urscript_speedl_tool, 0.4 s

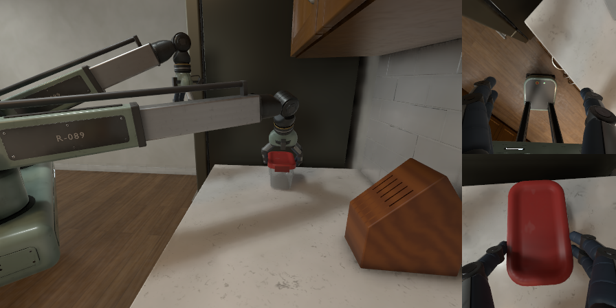R 178 275 786, 10 87 48, 99 -2 -17, 92, tips 0 -55 146, 12 54 147, -12 54 147. L -173 114 879, 0 100 0, 60 0 -80, 126, tips 0 75 145, 12 -74 147, -12 -74 147. Camera 376, 0 30 95, 100 2 0

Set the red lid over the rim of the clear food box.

speedl(in_tool([-0.005, -0.002, 0.006, -0.03, 0.07, -0.01]), a=5) # right
rq_move(99) # right
set_thumb([0.000, 0.000, 0.000]) # right
set_index([0.000, 0.000, 0.000]) # right
set_middle([0.000, 0.000, 0.000]) # right
speedl(in_tool([0.000, 0.000, 0.000, 0.00, 0.00, 0.00]), a=5) # left
rq_move(0) # left
set_thumb([0.000, 0.000, 0.000]) # left
set_index([0.000, 0.000, 0.000]) # left
set_middle([0.000, 0.000, 0.000]) # left
